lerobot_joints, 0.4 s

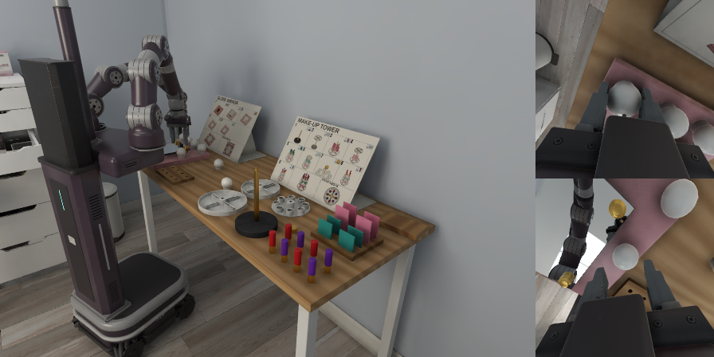R joints -31 16 33 97 0 33 0, 374 -3 110, 1 0 -100, 51 -86 0, 52. L joints -1 50 21 63 0 46 0, 562 179 51, 0 0 -100, -2 -100 0, 43. Torso joints 628. Base. Camera -706 -1239 600, 76 51 -40, 56 -83 1
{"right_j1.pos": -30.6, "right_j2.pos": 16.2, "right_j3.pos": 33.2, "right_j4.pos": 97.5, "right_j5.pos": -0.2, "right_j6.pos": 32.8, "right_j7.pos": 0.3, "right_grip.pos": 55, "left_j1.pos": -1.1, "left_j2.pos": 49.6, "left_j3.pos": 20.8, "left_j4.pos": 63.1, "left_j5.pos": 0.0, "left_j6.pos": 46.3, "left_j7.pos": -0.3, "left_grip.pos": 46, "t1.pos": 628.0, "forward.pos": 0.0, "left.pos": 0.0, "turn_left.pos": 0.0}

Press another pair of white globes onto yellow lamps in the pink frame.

{"right_j1.pos": -30.5, "right_j2.pos": 16.3, "right_j3.pos": 33.0, "right_j4.pos": 97.3, "right_j5.pos": -0.1, "right_j6.pos": 33.1, "right_j7.pos": 0.1, "right_grip.pos": 55, "left_j1.pos": -1.1, "left_j2.pos": 50.8, "left_j3.pos": 20.9, "left_j4.pos": 62.4, "left_j5.pos": 0.2, "left_j6.pos": 45.9, "left_j7.pos": -0.2, "left_grip.pos": 35, "t1.pos": 626.9, "forward.pos": 0.1, "left.pos": -0.1, "turn_left.pos": 0.0}
